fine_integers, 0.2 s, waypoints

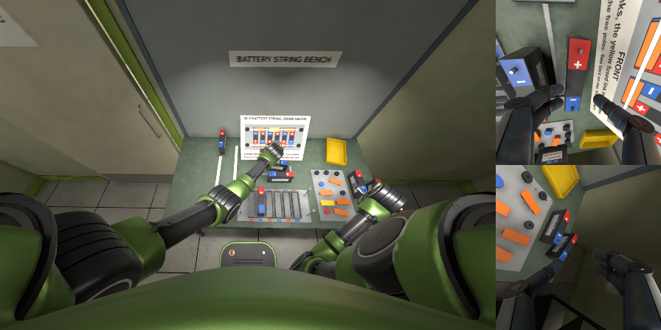R 364 -557 1136, 53 -63 -56, 36 -43 83, 44, tips 0 -31 145, 12 30 147, -12 30 147. L 629 -177 996, 14 -22 -96, 98 -11 17, 44, tips 0 31 145, 12 -30 147, -12 -30 147. Base. Head 0 60. Camera 100 -2 1834, 50 0 -87, 0 -100 0
36354,-55684,113568,20622,7509,3982,4380,0,-3107,14542,1151,2983,14671,-1151,2983,14671,62939,-17691,99577,21646,18960,-634,4362,0,3108,14533,1151,-2965,14683,-1151,-2963,14680,0,0,0,-13,10478

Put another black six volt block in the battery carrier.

36393,-55695,113548,20616,7507,3983,4390,0,-3067,14603,1152,2948,14674,-1152,2948,14674,62947,-17702,98975,21651,18960,-628,4388,0,3111,14529,1151,-2991,14689,-1152,-2989,14686,-8,3,0,-17,10464
